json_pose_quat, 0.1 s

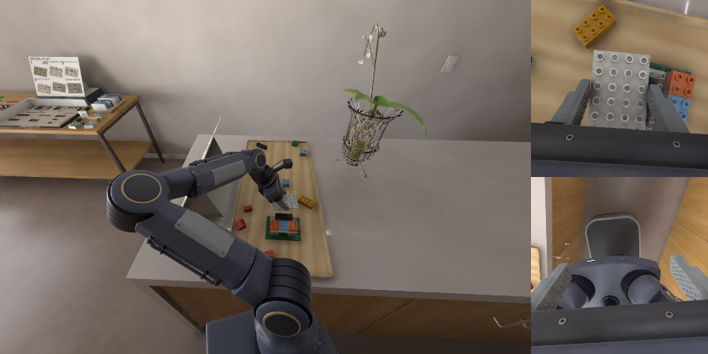R 368 -77 446, 0 0 -100, 0 -100 0, 110. L 174 530 96, 49 -7 -87, -15 -99 0, 63. Base. Head 76 44. Camera -10 81 678, 17 70 -70, 97 -24 0
{"right": {"position": [0.368, -0.077, 0.446], "rotation": [0.001, 1.000, 0.000, -0.001], "gripper": 0.110}, "left": {"position": [0.174, 0.530, 0.096], "rotation": [0.019, 0.963, -0.074, 0.258], "gripper": 0.063}, "base": [0.000, 0.000, 0.000], "head": [1.326, 0.769]}

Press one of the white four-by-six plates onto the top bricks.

{"right": {"position": [0.367, -0.077, 0.446], "rotation": [0.000, 1.000, 0.000, 0.000]}, "left": {"position": [0.160, 0.486, 0.095], "rotation": [0.034, 0.957, -0.132, 0.257], "gripper": 0.053}}
